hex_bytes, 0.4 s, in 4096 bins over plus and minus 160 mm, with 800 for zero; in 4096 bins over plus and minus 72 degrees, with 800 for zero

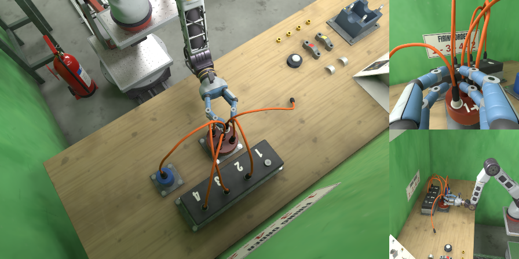R 88 781 317, 35 3 -94, -93 9 -35, 20, tips 19 -19 147, 18 18 147, -18 18 147, -18 -18 147. Base. Camera 926, -2 94 34, 100 2 0

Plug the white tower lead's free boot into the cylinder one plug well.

87068A6857B48017E0CD48017DB7F28008317F38008347FD8007CD7F4800800800
